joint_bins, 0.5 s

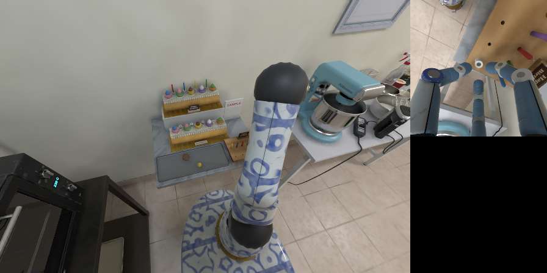R joints 20 28 -21 114 15 41 -50, 392 -252 72, -1 0 -100, 100 0 -1, 26, tips 0 -21 147, 18 10 147, -18 10 147. Torso joints 525. Base. Head -14 51. Camera 14 132 723, 61 -16 -78, -25 -97 0

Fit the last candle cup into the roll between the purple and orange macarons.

130 133 130 129 131 122 126 46 128 128 128 128 128 128 128 128 128 128 128 128 128 128 128
